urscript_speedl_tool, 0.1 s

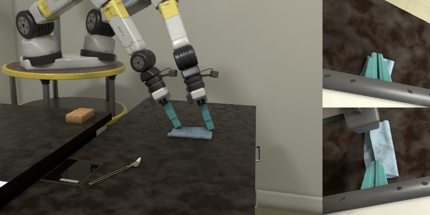R 64 395 1314, 48 86 -14, -10 -11 -99, 2. L 184 396 1295, 36 92 -13, -10 -10 -99, 2. Camera 433, 0 25 97, 100 -2 0

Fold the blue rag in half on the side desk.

speedl(in_tool([-0.008, -0.038, 0.015, -0.25, 0.01, -0.10]), a=5) # right
rq_move(245) # right
speedl(in_tool([-0.008, -0.042, 0.018, -0.28, -0.04, -0.07]), a=5) # left
rq_move(245) # left
